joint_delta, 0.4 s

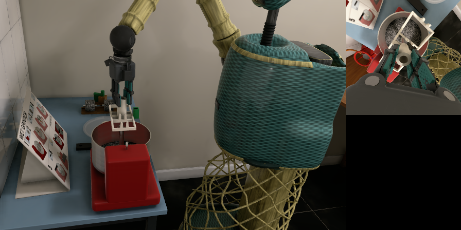R joints 149 4 43 109 -29 -53 -62, 598 93 351, -1 0 -100, -88 -47 1, 31. Torso joints 609. Base. Camera 563 1140 861, -14 -87 -47, -99 10 9

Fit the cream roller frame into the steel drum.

R493488491510490525509490 B500500500
